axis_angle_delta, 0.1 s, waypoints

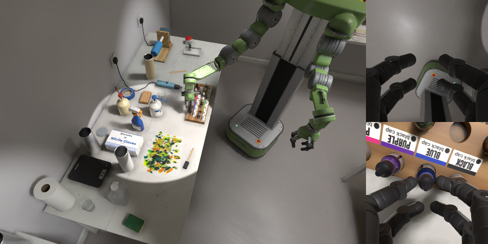R 642 -324 66, -1 0 -100, 63 78 -1, 22, tips 18 -20 146, 18 19 146, -18 11 144, -18 -12 144. L 560 394 290, 1 0 -100, 39 -92 0, 28, tips 19 22 146, 18 -22 146, -18 -22 146, -18 22 147. Base. Camera 1414 376 1328, -41 -40 -82, -71 70 1

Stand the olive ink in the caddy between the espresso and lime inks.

right position: 0.0 0.0 0.1; gripper: 2.8; thumb: 0.0 -0.2 0.0; index: 0.0 0.3 0.0; middle: 0.0 0.8 0.2; ring: 0.0 -0.9 0.2
left position: 0.0 0.0 0.0; gripper: 2.8; thumb: 0.0 0.0 0.0; index: 0.0 -0.1 0.0; middle: 0.0 0.1 0.0; ring: 0.0 0.0 0.0
base: 0.0 0.0 0.0
